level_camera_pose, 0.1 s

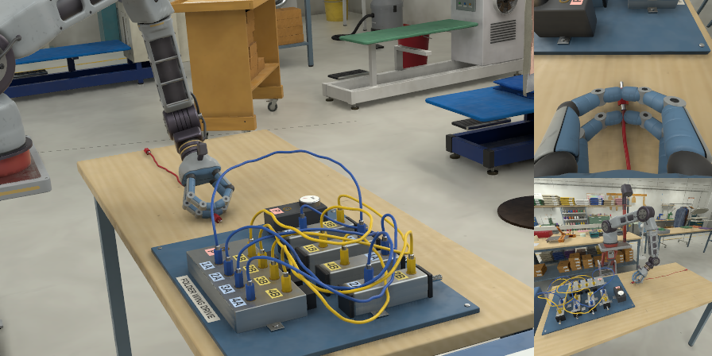R -165 655 1761, 28 68 -68, -92 -1 -39, 0, tips 18 -7 132, 18 5 133, -18 8 132, -18 -9 132. Base. Camera 661, -2 31 95, 100 7 0
R459664690528568432408499461000t500500500i500500500m500500500r500500500 B500500500

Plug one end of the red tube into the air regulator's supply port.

R459662690528568432408499461000t500506498i500495498m500498499r500502499
